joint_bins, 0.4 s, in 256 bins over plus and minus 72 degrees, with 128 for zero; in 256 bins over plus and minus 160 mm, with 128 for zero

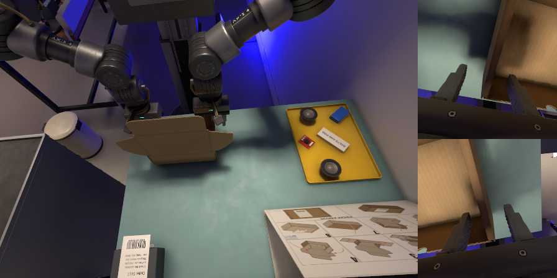R joints 95 7 -119 102 -62 0 3, 468 -77 912, 0 0 -100, 1 -100 0, 50. L joints 98 17 -122 109 -60 -2 0, 466 146 920, 0 1 -100, 1 -100 -1, 62. Torso joints 802. Base. Camera 871 170 1522, -49 -6 -87, 3 100 -9

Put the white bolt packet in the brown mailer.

140 142 132 137 123 137 123 117 137 150 125 133 126 133 126 143 128 128 128 128
